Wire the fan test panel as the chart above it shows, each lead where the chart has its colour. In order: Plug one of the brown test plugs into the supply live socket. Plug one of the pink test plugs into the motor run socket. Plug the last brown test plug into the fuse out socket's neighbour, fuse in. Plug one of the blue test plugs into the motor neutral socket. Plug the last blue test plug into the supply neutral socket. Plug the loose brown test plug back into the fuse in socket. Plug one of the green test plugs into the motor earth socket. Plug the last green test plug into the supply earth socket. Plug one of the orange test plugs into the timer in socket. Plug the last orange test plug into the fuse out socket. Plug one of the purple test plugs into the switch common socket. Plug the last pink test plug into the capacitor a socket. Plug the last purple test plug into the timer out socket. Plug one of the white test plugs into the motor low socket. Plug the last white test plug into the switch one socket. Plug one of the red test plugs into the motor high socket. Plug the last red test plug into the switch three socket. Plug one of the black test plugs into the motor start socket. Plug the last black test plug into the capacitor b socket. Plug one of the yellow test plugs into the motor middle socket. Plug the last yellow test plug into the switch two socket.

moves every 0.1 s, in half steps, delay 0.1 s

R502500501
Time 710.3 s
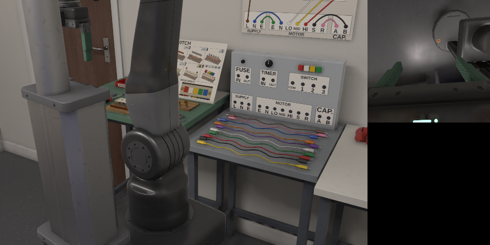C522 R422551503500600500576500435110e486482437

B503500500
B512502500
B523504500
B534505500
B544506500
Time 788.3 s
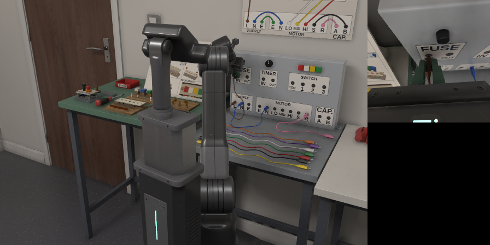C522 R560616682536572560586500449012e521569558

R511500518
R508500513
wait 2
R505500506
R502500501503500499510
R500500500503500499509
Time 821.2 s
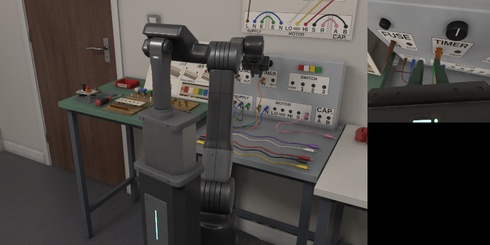C522 R576611659516571569598500478021e526560536

R429538467500462500500
R430542468500462500500
R434546469499462502500
R436550469499462502500
R438554470500462500500
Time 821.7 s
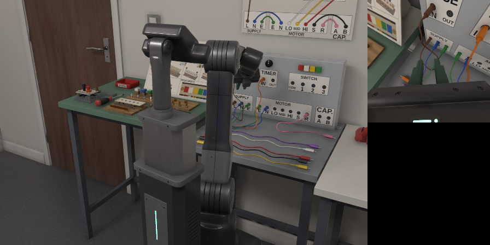C522 R557624651490571570599500514021e524558528

R441556469500462500500
R442558471499462502500
R444560472497462501500
R444562472498462499500
R449560476500460500500
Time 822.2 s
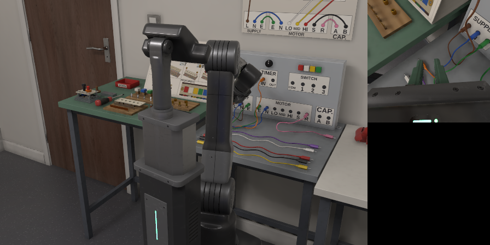C522 R541641643466571562587500548021e525559529

R463558491500462500500
R482556505500464500500
R500544519500466500500
R514530528499470502500
R514516523499480502500
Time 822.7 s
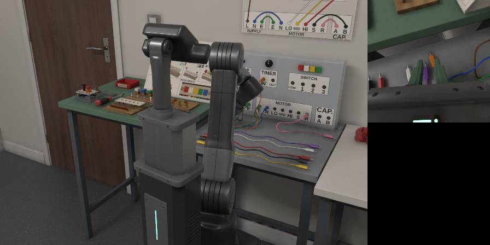C522 R537654645447571547567500575021e531564545

R508504513500490500500
R503498503
hold
hold
R496504501500494500497
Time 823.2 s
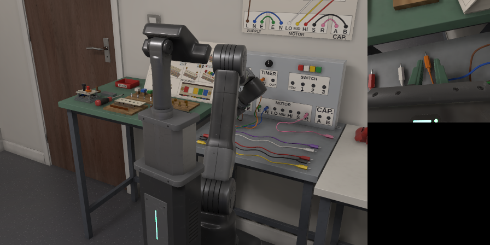C522 R538655647445571545563500578021e533565549

R491512503500486500500
R485522508500482500500
R483526507500482500500
R488522505500488500500
R496514501
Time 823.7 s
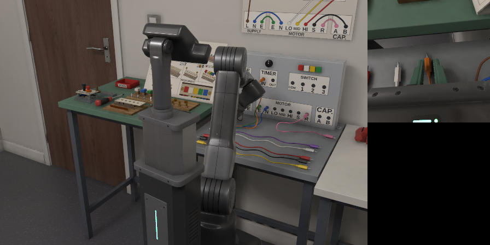C522 R535660649439571536552500586018e535569556

R498506499
hold
hold
R499498497500500500482
hold
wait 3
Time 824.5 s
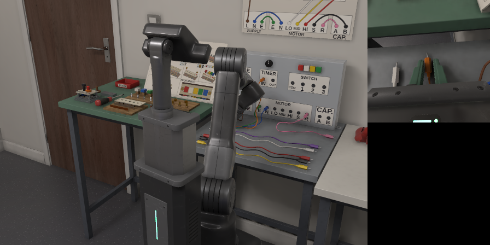C522 R534661649439571536551500586013e535569557

R501498498
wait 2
R501492496500502500500
R501482496500508500500
R502464494503516499500
R504442493503524499500
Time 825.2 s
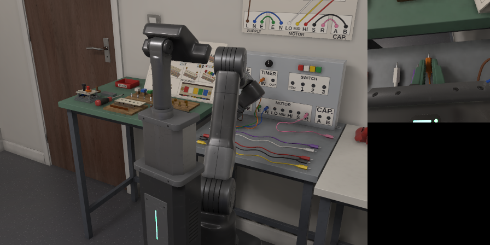C522 R535659649441571539555500583012e533567553

R512422489500532500500
R516410488500536500500
R519410491500536500500
R521416498500536500500
R525432508500536500500
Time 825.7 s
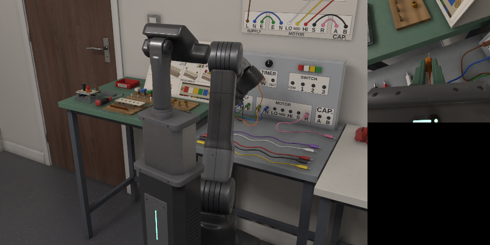C522 R539637647456571555579500562012e527560534

R525446514500536500500
R525456520500536500500
R528462524500536500500
R530466524500538500500
R531468527501538498500
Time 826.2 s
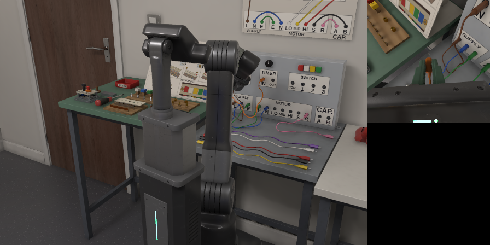C522 R546624653478571566595501531012e524559530

R531472527501536498500
R533476527500536500500
R535474530502538501500
R535474530503538499500
R535476528500536500500
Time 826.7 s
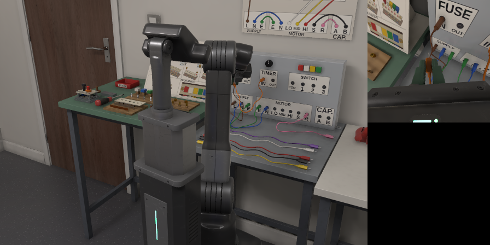C522 R556616661503571570600500496012e523560534

R535478528500536500500
R535484530500538500500
R533492529500538500500
R527506527501534498500
R522514524503528499500
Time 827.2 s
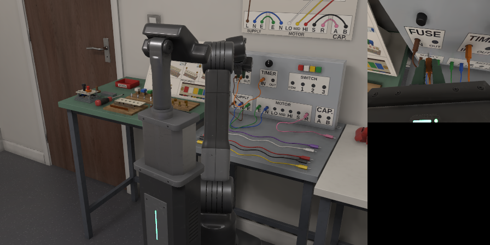C522 R565613669527572564592500462012e523563545

R514514517502518501500
R508508507500510500500
R504502501
hold
hold
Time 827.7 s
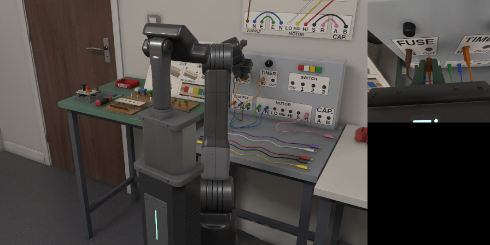C522 R568616673535571561587500451012e523565549

hold
R503498499500502500500
R504498501
R505498506
R506498506
R508500509
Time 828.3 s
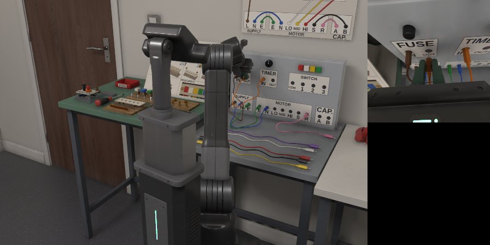C522 R568616674535572560586500450012e523565551

R509498511
R508498513
R512498516
R512498516
R513498519
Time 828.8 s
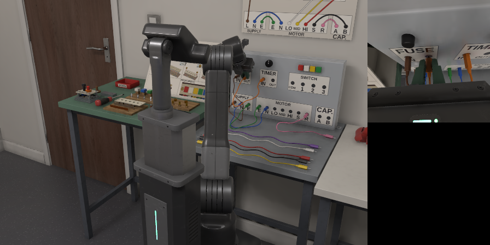C522 R570616677535573559586500450012e524567555

hold
hold
R505498506
R501498503504500499510
R502498501504500499509
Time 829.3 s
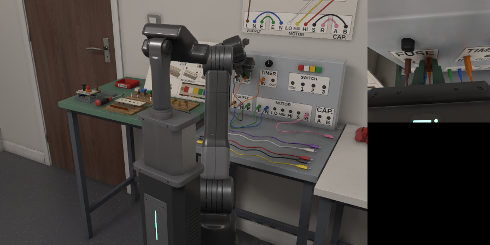C522 R571616678535573559586500449012e524567555

hold
hold
hold
hold
R499496496
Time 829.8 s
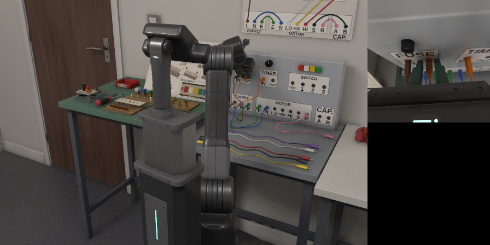C522 R571616678535572560586500450022e524567555

R498492493500502500500
R497484491500508500500
R495472482500516500500
R497464470500524500500
R509470451500530500500
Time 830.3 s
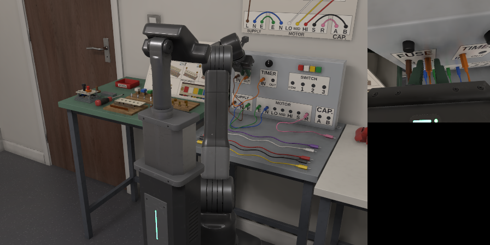C522 R570610674542572556580500440021e523566553

R527486433501534498500
R542504419501534498500
R551518411500534500500
R553528410500536500500
R551536411500536500500
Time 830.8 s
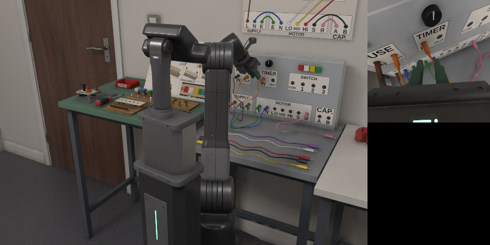C522 R582613653558571539556500417021e523562542

R551542411500536500500
R550546413500536500500
R550548415500534500500
R550548415498534499500
R550548415498536499500
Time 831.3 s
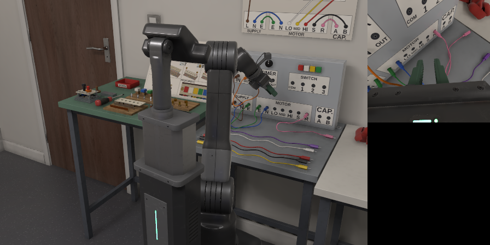C522 R596626629568571518526500403021e525560537

R548548414500536500500
R548548414500536500500
R548548414498536499500
R548550414498534499500
R547548416501534498500
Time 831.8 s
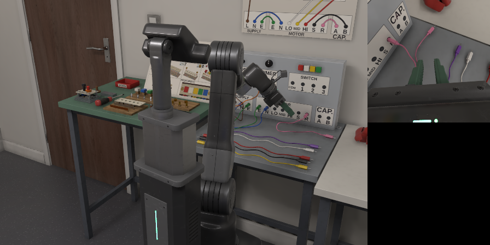C522 R610640606570571494492500400021e529561537

R547548418501536498500
R545548424500534500500
R536544440500532500500
R526538458500528500500
R515526478498518499500
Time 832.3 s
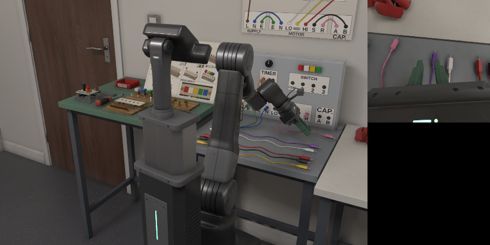C522 R621653588565571473462500408021e537563542

R507514492498510499500
R501506496
hold
hold
hold
hold
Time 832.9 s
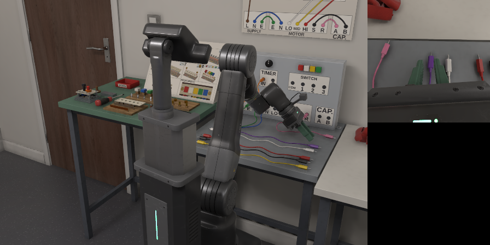C522 R622655587564571470458500409021e538564544

R498498499
hold
R498498499
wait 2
R503506497500506500500
R507514492500512500500
R512524489500516500500
R512528489500516500500
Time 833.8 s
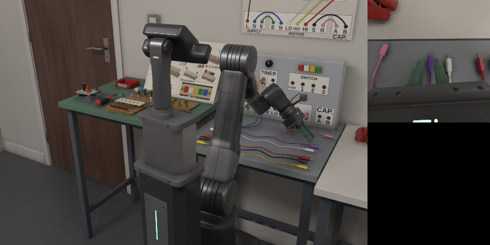C522 R623657586562571466452499412021e541566547

R509524492502510501500
R504514495
R499506496
hold
hold
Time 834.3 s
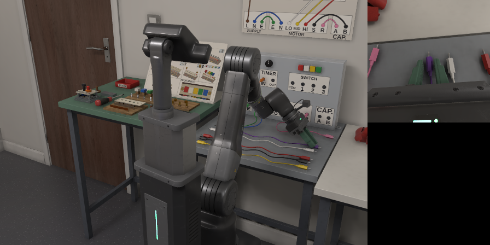C522 R625662585560571463447500415021e543568549

R500498500500500500479
hold
R499498497
hold
hold
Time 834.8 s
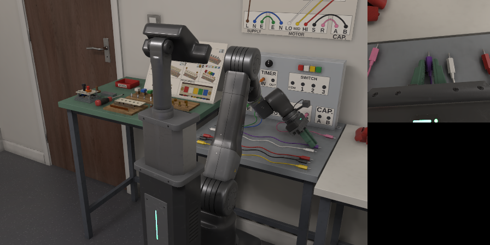C522 R625662585560571463447500415012e543568549

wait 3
R498492499500498500500
R498484499500492500500
R495468503501484498500
R493454508501474498500
R491448522500468500500
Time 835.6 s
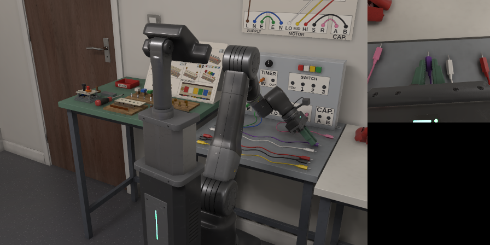C522 R624657586563571468455500411012e539565543

R489448536500466500500
R488452546500464500500
R486454552500462500500
R487456555500462500500
R487456555502462501500
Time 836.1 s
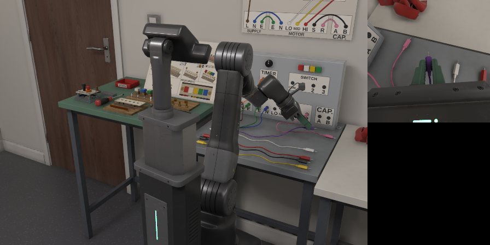C522 R621643598570571491488499401012e533561536

R487456555502462501500
R486456552500464500500
R486456552500464500500
R485454554500462500500
R485454554503462499500
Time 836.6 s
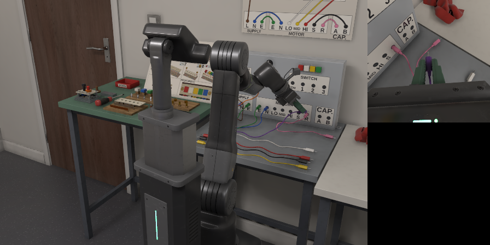C522 R617631613569571516523499403012e530560531

R485456554502464501500
R485456554500464500500
R487456555500462500500
R486456552500462500500
R486458552500462500500
